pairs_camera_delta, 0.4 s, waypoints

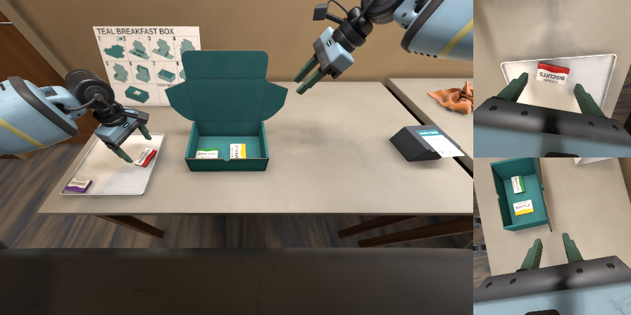R 184 -214 456, -47 40 79, 2 -88 47, 40. L -329 -33 527, 1 58 82, -30 78 -55, 91. Base. Head 0 55. Camera 479, 0 -57 -82

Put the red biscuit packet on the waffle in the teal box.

R: position x=+0 y=+0 z=+0 | L: position x=+1 y=+24 z=+35 rotation rx=+0.0 ry=-0.6 rz=-0.8 | base forward=+0 left=+0 turn_left=+0.0
